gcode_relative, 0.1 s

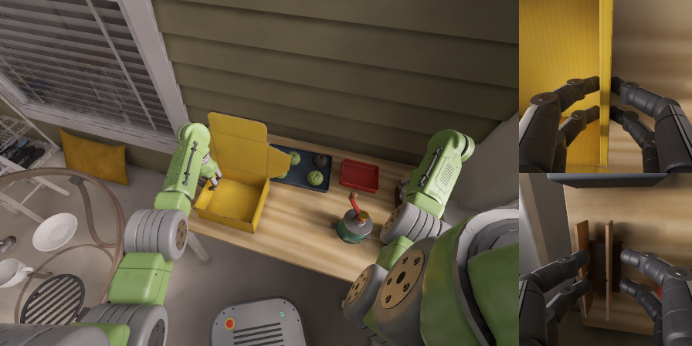R 401 -607 101, -7 -15 -99, 42 89 -17, 32, tips 18 -24 146, 18 24 146, -18 24 146, -18 -24 146. L 584 107 71, 0 0 -100, 45 89 0, 4, tips 18 9 146, 18 -11 146, -18 -11 146, -18 10 146. Base. Camera 105 -13 803, 56 -9 -82, -15 -99 0

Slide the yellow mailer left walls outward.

T1 G91 G1 X0.0 Y0.0 Z0.0 A0.0 B0.0 C0.0 S32.0
T2 G91 G1 X6.7 Y13.5 Z-0.1 A0.0 B0.0 C0.0 S0.0
